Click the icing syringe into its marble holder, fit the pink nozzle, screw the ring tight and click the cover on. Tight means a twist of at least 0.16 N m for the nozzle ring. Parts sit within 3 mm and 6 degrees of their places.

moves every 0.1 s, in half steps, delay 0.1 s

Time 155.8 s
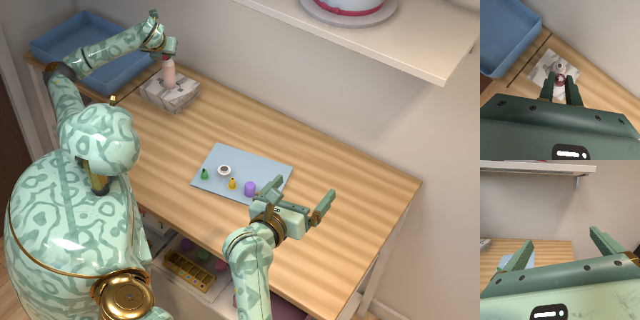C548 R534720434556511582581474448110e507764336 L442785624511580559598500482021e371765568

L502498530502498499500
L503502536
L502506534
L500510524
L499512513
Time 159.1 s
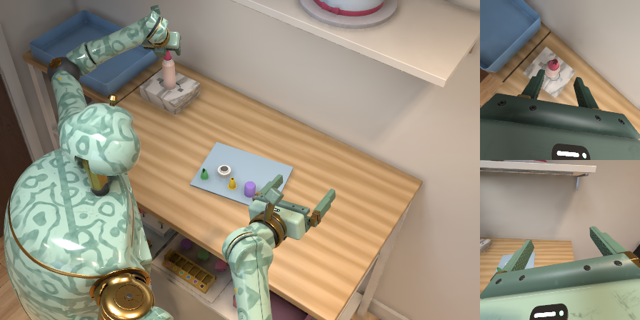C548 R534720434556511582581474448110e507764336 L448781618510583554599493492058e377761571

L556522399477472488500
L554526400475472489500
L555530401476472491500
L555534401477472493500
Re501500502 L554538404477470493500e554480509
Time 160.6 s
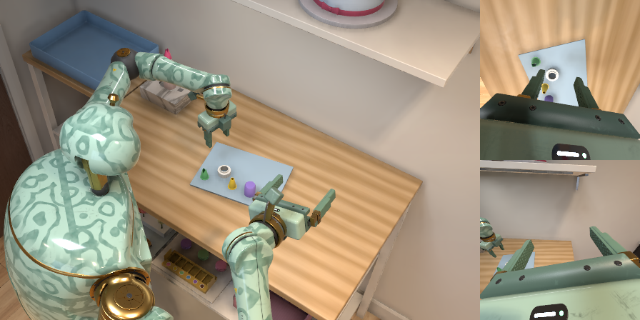C548 R534720434556511582581474448110e507764336 L488808544500600506572495570058e424758573

L514558472489486500500
L506544489
L501524497497498499500
hold
hold
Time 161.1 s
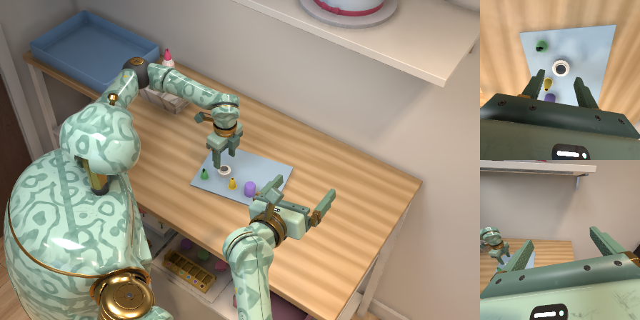C548 R534720434556511582581474448110e507764336 L491819538500600500565500576058e427763572

hold
L499520503
L497538503
L497550503
L499548503
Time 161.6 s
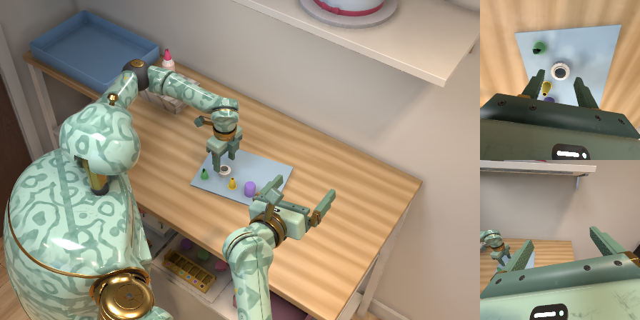C548 R534720434556511582581474448110e507764336 L491827539500600500565500576058e427766572

L498542501
L500532500
L500518500
hold
hold
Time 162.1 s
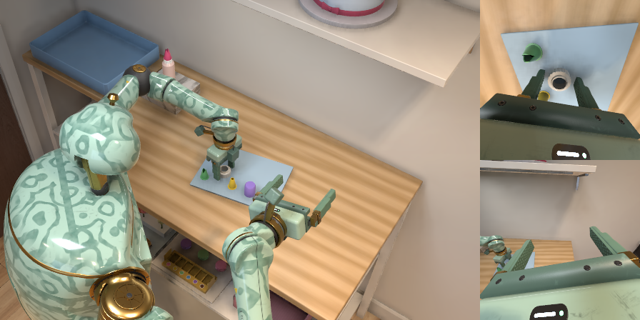C548 R534720434556511582581474448110e507764336 L491833539500600500565500576058e427769572

hold
L499498498500498500478
hold
L498500501500500500500
L498500501
L498486501500494500500
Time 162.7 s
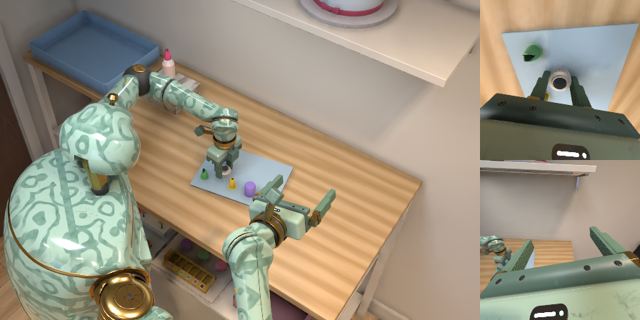C548 R534720434556511582581474448110e507764336 L491833539500600500565500576040e427769572

L498464501500482500500
L494438511500468500500
L484422529500454500500
L472420552500446500500
L460430572500446500500
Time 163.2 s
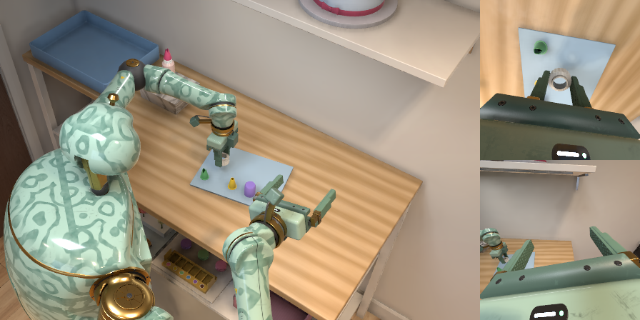C548 R534720434556511582581474448110e507764336 L488818545501600500537500593040e421763574

L454442584501446502500
L453446586501446502500
L453446586501446502500
L454446588500448500500
L452446589500448500500
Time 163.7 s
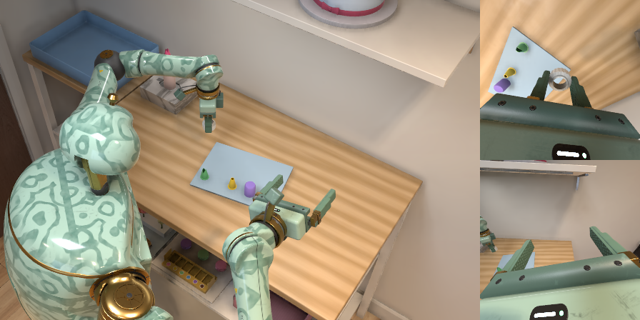C548 R534720434556511582581474448110e507764336 L477803567500600500490500599040e405759576

L452446589501446502500
L453446586501446502500
L453448586501448502500
L452452589501448502500
L451456592501446502500
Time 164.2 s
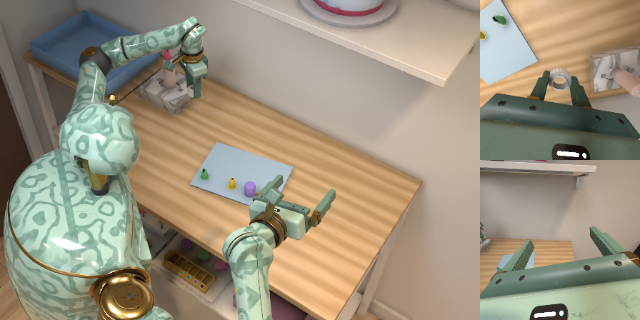C548 R534720434556511582581474448110e507764336 L464789590500600499444501583040e396756575

L450462594503446501500
L450468594503446501500
L448474595501446502500
L447480598501444502500
Re500498500 L450488594503448501500e522480499
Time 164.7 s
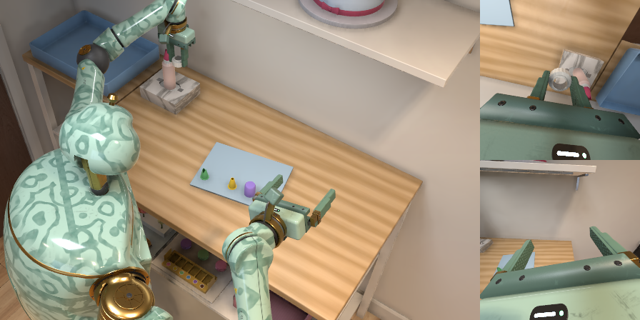C548 R534720434556511582581474448110e507764336 L451781615501600499411501546040e397753575

L455494587503452501500e528474499
L462496573503460501500e531476497
L471500554503472503500e529482496
L482500534503484503500e520484496
L494498516503494501500e511492500
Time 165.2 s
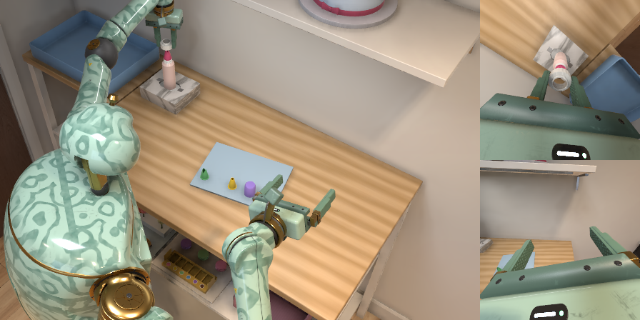C548 R534720434556511582581474448110e507764336 L443781632500600499401500516040e404748575

hold
hold
hold
L503504497
L502510495501500502500
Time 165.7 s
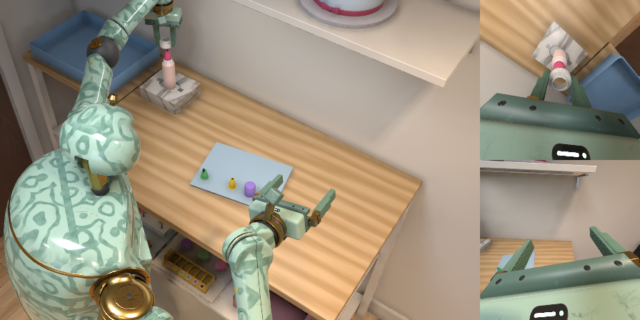C548 R534720434556511582581474448110e507764336 L443781632500600500401500515040e404748575

L500520496
L499528498
L500534500
L500536500
L499532498
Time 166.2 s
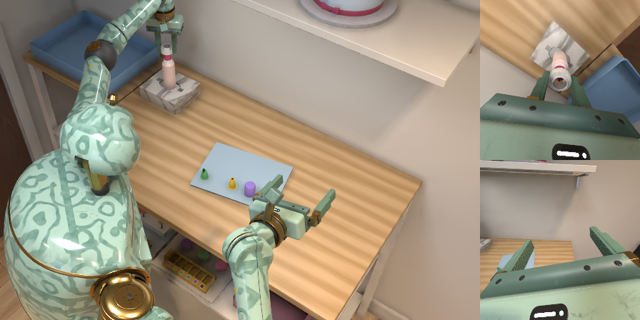C548 R534720434556511582581474448110e507764336 L443789632499600500401499515040e401752575

L499528498
L500522500
L498518501
L497512499
L497508499
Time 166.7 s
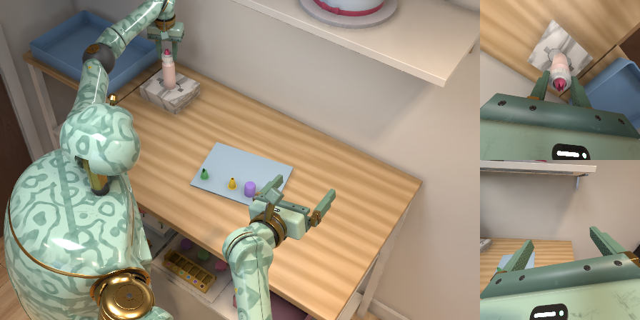C548 R534720434556511582581474448110e507764336 L443794632499600500401499515039e400754575

L498506501500500500506
hold
L498502501
hold
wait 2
L498502501500544500500
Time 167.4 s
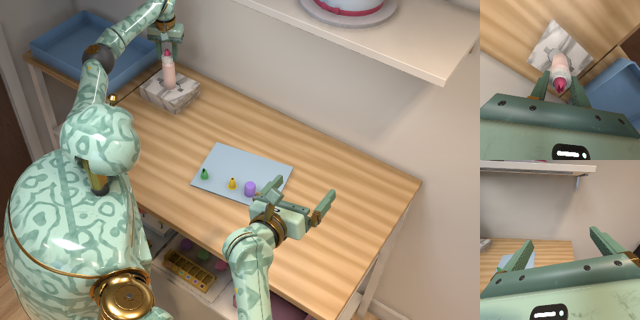C548 R534720434556511582581474448110e507764336 L443795632500600500401500516039e400754575

L498502501500588500500
L498502501500608500500
L498502501500610500500
L498502501500612500500
L498502501500610500500
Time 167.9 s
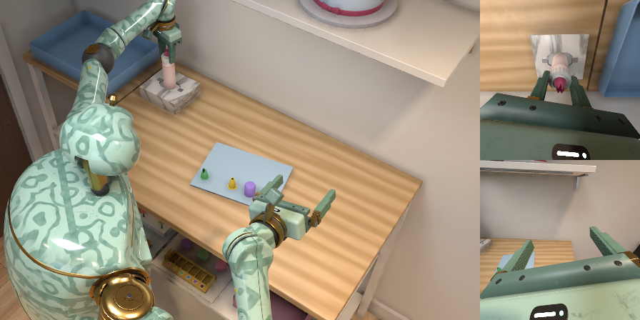C548 R534720434556511582581474448110e507764336 L443795632499600500450500586039e399754575

L498502501500610500500
L498502501500612500500
L498502501500612500500
L498502501500610500500
L498502501500612500500
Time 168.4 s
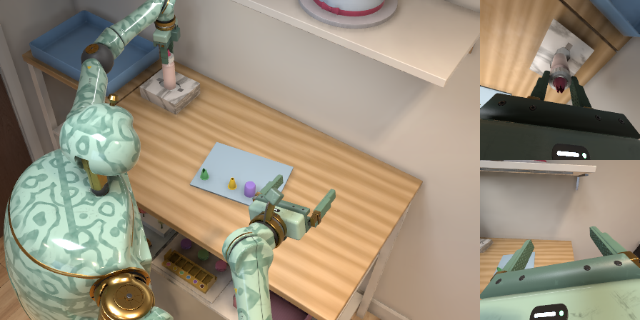C548 R534720434556511582581474448110e507764336 L443795632499600501544500590039e399754575

L498502501500612500500
L498502501500610500500
L498502501500612500500
Re500498500 L498502501500612500500e500490500
L498502501500612500500
